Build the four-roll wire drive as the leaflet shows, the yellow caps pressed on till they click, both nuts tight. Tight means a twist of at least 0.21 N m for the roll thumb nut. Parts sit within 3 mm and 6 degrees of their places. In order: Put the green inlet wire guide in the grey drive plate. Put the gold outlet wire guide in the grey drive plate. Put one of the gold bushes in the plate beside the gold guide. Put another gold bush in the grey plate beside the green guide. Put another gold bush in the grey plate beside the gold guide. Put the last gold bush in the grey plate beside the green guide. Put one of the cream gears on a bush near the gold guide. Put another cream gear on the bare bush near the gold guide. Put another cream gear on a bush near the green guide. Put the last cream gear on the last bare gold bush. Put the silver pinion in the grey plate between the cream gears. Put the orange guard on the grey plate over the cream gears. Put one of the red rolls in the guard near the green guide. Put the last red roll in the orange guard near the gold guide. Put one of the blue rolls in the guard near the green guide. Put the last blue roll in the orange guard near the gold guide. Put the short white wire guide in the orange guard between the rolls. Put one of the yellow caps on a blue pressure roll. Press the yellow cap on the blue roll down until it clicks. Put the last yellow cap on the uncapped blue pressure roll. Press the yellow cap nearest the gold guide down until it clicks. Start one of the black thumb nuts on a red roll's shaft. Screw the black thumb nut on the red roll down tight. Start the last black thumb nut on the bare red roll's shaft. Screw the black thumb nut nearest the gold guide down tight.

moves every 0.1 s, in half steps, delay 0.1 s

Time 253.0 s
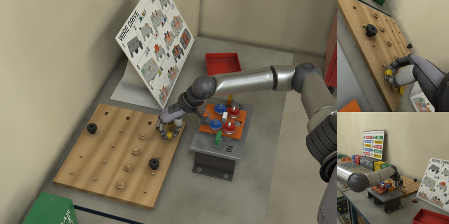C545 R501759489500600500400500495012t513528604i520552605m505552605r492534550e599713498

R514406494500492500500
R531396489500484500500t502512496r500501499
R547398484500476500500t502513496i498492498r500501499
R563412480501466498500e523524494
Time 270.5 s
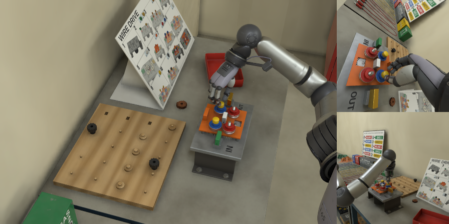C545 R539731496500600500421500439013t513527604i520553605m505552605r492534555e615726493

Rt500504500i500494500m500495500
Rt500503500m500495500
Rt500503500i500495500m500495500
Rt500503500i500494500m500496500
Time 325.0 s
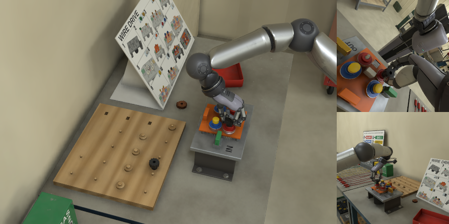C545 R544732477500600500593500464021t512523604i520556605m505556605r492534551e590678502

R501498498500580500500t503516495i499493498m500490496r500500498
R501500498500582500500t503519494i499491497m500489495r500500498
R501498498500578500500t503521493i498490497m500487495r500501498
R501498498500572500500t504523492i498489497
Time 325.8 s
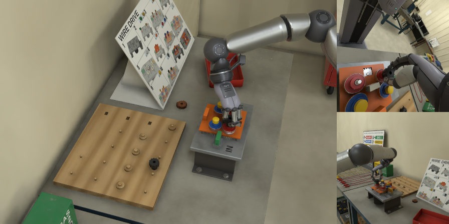C545 R544732477500600500534500406021t511523604i520556605m506556605r492535548e604678513

R501498498500556500500t504516495i499493498m499490496r499501499
R501498498500556500500
R501498498500558500500t505518495m499489496
R501498498500558500500t505520493i498492497m499488495
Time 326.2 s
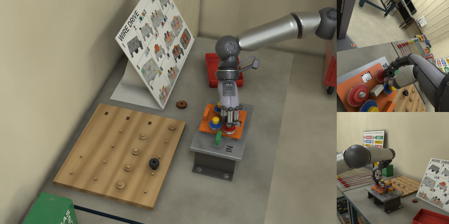C545 R544732477500600500496500400021t511522604i521555605m505556605r491536547e612679517

R501498498500558500500t506523492i498490497m499487495
R499498497500554500500t507524492e541514517
R499498497499542502500m500486494
R499498497499530502500
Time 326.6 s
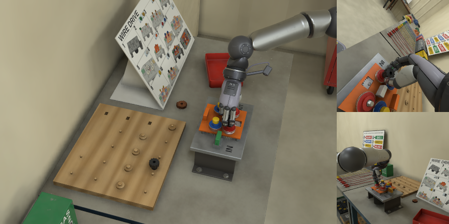C545 R544732477500600500466500406020t510523604i521555605m505556605r491536546e619680520

R499498497500522500500
R499498497500520500500
R499498497500520500500t510524491
R499498497500520500500
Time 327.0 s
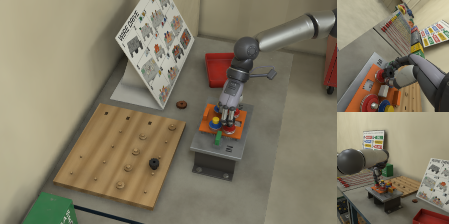C545 R544732477500600500450500414020t509523604i521554605m506555605r491536546e623681522

R499498497500520500500
R499498497500520500500e513506505
R499498497500520500500
R499498497500520500500t512524491
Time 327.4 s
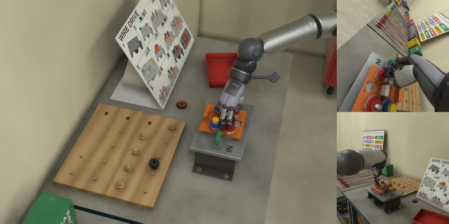C545 R544732477500600500440500420020t509523604i521554605m506555605r491536546e625681522

R499498497500520500500
R499498497500522500500
R499498497500522500500
R499498497500494500500t513525490i497490497
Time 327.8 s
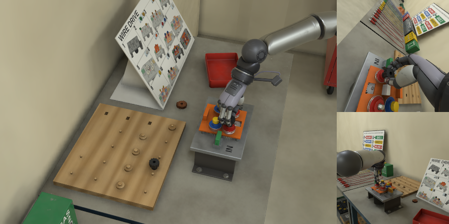C545 R544732477500600499431499428020t509523604i521554605m506556605r491536546e626682522

R499498497500486500500
hold
hold
hold
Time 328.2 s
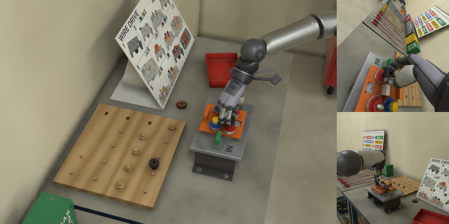C545 R544732477500600499435499424020t511523604i520555605m506555605r491536546e626682522

R499498497500494500500t507513497i499495499m499493498
R499498497500488500500t499500500i501500500m500499500
R499498497500488500500t500499500i500501500m500501500
Rt500498500i500503500m500503500
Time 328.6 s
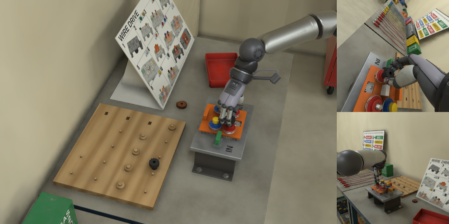C545 R544732477500600499438499422021t510522604i521555605m505556606r491536546e625682522

Rt501497500i499504500m500504500
Rt502495500i500507500m500506500r500499502
Rt502495500i499505500r500499504
Rt502497500
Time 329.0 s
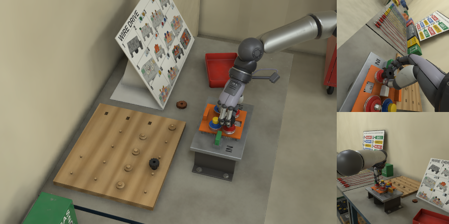C545 R544731477500600499440499420032t511517604i521561605m506561606r491536547e625682522

R501500498t501499500r501499505
Rr501499504
Rr500499504
R501488498r500499503
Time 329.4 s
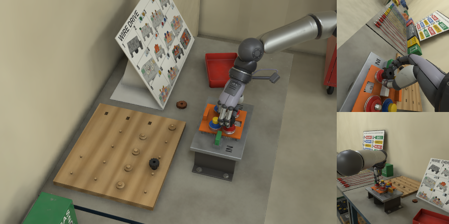C545 R544732477500600499440499420035t512515604i520563605m506563606r492535552e625682522

R501468498
R491454495t500498500i500504500m500503500
R476452489
R453464482i500503500
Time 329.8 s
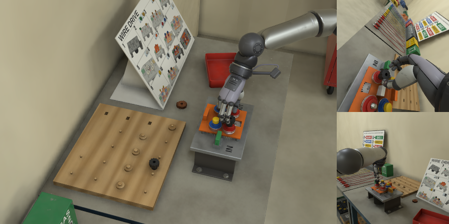C545 R543726477500600499440499420037t512514604i520564605m506564606r492534555e625680522

R427482474502500501500
R406498468
R393508463
R388516460
